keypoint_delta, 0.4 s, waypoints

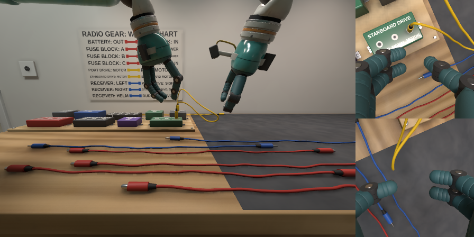R 130 35 319, -14 90 40, 36 -33 87, 38, tips 0 -30 132, 12 25 132, -12 25 132. L -30 8 352, 26 92 30, 87 -9 -48, 23, tips 0 21 146, 12 -19 147, -12 -19 146. Base. Head 0 13. Camera 125, 0 22 98, 100 0 0

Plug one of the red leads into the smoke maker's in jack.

R500498498495504489505497511t500496500i500508500m500508500 L498492498501501499501501499t500500500i500499499m500501501 B500500500
